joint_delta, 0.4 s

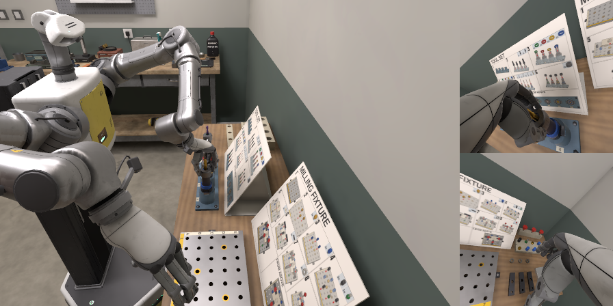R joints 45 133 -61 109 -82 44 -141, 412 -618 294, 0 0 -100, 81 -59 0, 104, tips 9 -10 133, 25 112 135, 7 113 135, -11 113 131. L joints 118 9 -101 89 -91 84 -45, 491 -131 156, 0 0 -100, -82 -57 0, 34, tips 14 -25 134, 25 -75 135, 7 -76 136, -11 -70 131. Torso joints 687. Base. Camera 504 -904 735, 8 83 -55, 100 -10 0

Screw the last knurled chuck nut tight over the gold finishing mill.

R499499500500499499501500 L487617501660299258193485t502476494i499513497m500508498r500500500 B500500500
